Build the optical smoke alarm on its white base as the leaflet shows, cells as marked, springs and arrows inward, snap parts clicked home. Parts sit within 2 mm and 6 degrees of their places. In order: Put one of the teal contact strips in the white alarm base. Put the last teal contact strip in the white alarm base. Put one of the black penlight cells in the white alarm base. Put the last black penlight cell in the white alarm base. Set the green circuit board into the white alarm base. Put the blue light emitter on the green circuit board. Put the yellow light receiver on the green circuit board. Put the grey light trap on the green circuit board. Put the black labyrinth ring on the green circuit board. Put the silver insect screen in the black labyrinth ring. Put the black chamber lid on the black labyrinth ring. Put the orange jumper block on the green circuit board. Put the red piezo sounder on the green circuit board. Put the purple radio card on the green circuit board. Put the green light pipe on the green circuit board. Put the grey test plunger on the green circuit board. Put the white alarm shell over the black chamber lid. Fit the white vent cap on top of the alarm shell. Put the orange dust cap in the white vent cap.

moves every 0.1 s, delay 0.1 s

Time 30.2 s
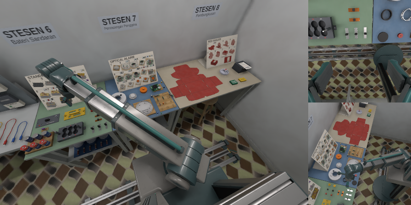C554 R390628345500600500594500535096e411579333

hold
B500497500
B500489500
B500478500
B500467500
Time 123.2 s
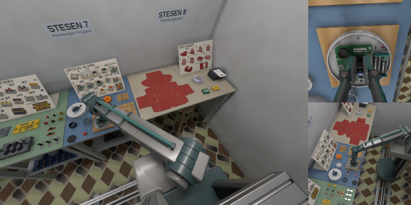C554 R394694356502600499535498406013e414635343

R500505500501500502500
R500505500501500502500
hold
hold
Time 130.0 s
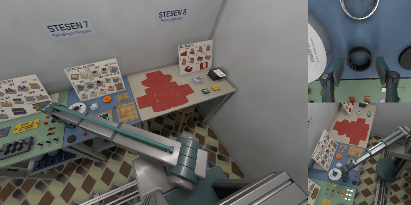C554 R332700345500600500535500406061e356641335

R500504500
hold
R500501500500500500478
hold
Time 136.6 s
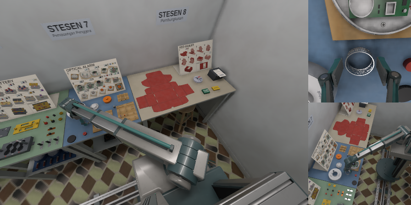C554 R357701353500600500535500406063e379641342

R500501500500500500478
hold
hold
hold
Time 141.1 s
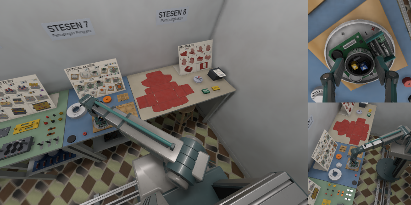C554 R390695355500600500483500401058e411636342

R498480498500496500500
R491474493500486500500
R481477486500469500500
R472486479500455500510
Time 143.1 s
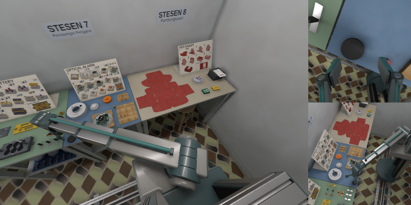C554 R343691319501600500559500580068e368632313

R495517496
hold
R500502500500500500500
hold
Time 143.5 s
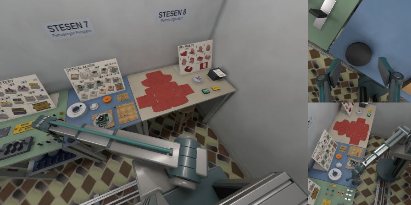C554 R341696318500600500549500587068e365637311

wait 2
R498511500
R497521499
R497523499
R499517499
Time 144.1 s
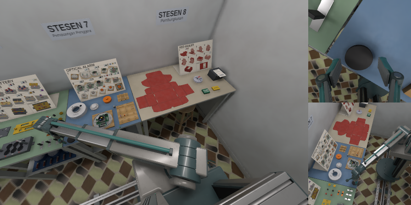C554 R341701318500600500550500587068e365640311

R500508500
R500504500
hold
R500501500500500500478
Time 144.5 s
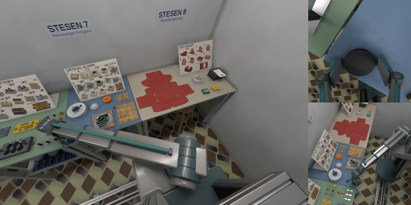C554 R341704318500600500550500587068e365644311

hold
hold
hold
hold
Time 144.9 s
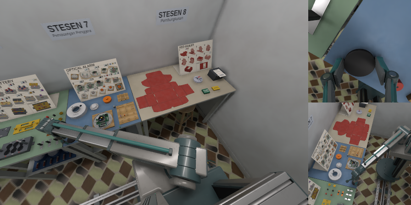C554 R341704318500600500550500587058e365644311

hold
hold
hold
R500485500
R502471501
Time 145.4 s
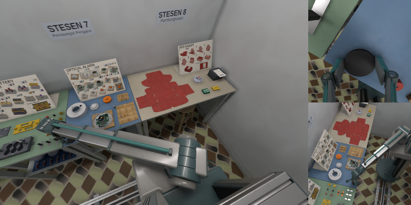C554 R341703318500600500550500587057e365643311

R512459509
R525458519
R541468531
R552480539
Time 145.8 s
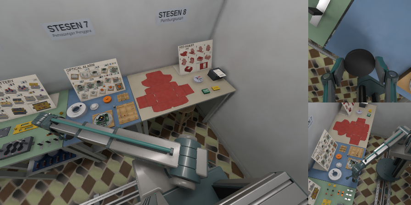C554 R347690323500600500550500587057e371631316

R558490544
R560493545
R560494546
R560494545
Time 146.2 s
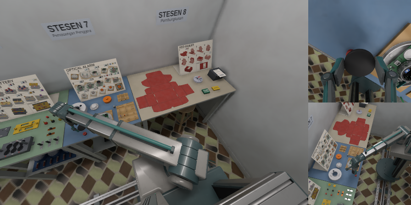C554 R367687338500600500550500587057e391629328

R558496544
R554499541
R542506531
R528512521
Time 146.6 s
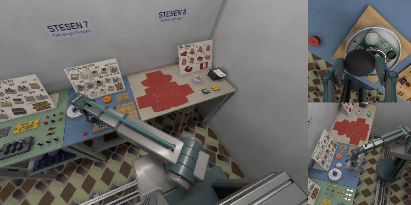C554 R386686352500600500550500587057e408628339

R514515511
R506513505
R502509501
hold
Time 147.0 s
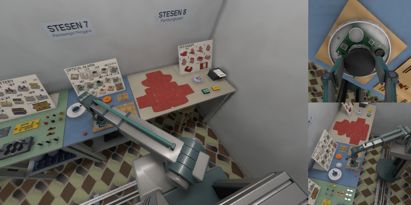C554 R390691355500600500550500587057e411632342

hold
hold
R500503500499500501500
R499505500499500502500
R500506500499500502500
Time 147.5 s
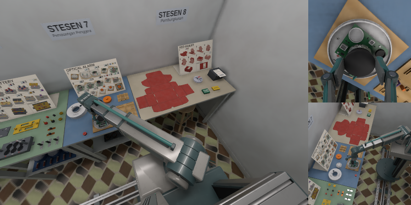C554 R390691355500600500550500587057e411632342

R500506500
R500505500500500499500
R500506500501500498500
R500507500
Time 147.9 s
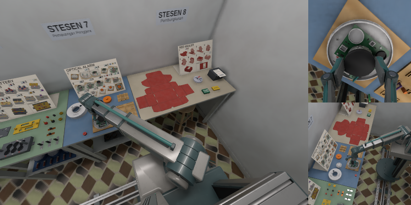C554 R389693355499600500549500587057e411634342

R500506500
hold
hold
hold
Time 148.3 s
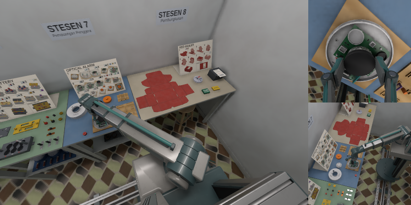C554 R389694355500600500550500587057e411634341

hold
R500504500
R500505500
R500507500
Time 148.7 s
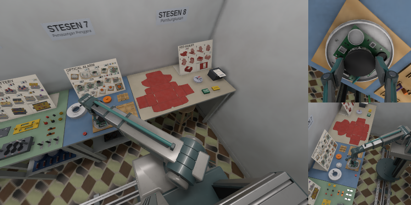C554 R389694355500600500550500587057e410635342

R500509500
hold
hold
R501505500
R501503500
